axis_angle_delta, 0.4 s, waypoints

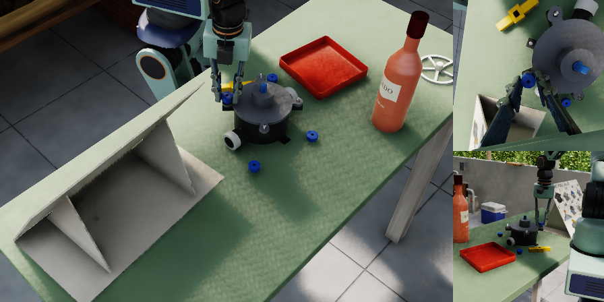R 260 -362 106, -1 -1 -100, 97 23 -1, 27. Camera 590 -1219 992, -23 60 -77, 93 36 0

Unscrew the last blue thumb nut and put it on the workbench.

position: 0.3 0.1 0.0; rotation: -0.05 -0.11 -0.99 5.7; gripper: 3.7
